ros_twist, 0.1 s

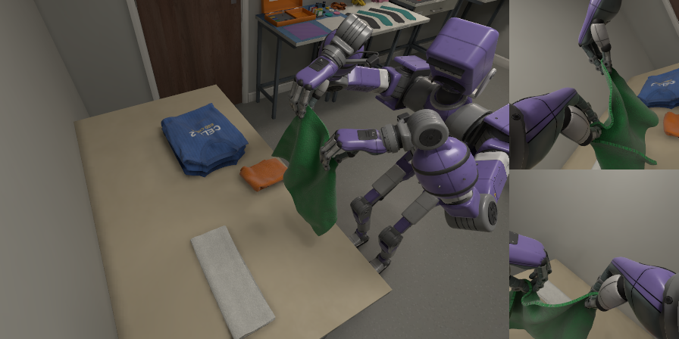R 646 -65 1252, 27 4 -96, 95 14 27, 0, tips 18 37 126, 19 53 126, 4 48 126, -12 47 122. L 635 54 1177, 33 -24 -91, -74 54 -41, 0, tips 16 -42 123, 21 -57 125, 4 -54 124, -12 -53 122. Base. Camera 1061 418 1697, -34 -60 -73, -88 48 2

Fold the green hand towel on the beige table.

right_twist: {linear: {x: 0.004, y: 0.000, z: -0.007}, angular: {x: 0.00, y: 0.06, z: -0.18}}
right_gripper: {position: 0.000}
right_thumb: {thumb_x: 0.000, thumb_y: 0.000, thumb_z: 0.000}
right_index: {index_x: 0.000, index_y: 0.000, index_z: 0.000}
right_middle: {middle_x: 0.000, middle_y: 0.000, middle_z: 0.000}
right_ring: {ring_x: 0.000, ring_y: 0.000, ring_z: 0.000}
left_twist: {linear: {x: -0.006, y: -0.030, z: -0.061}, angular: {x: 0.00, y: -0.04, z: -0.17}}
left_gripper: {position: 0.000}
left_thumb: {thumb_x: 0.000, thumb_y: 0.000, thumb_z: 0.000}
left_index: {index_x: 0.000, index_y: 0.000, index_z: 0.000}
left_middle: {middle_x: 0.000, middle_y: 0.000, middle_z: 0.000}
left_ring: {ring_x: 0.000, ring_y: 0.000, ring_z: 0.000}
cmd_vel: {linear: {x: 0.000, y: 0.000}, angular: {z: 0.00}}
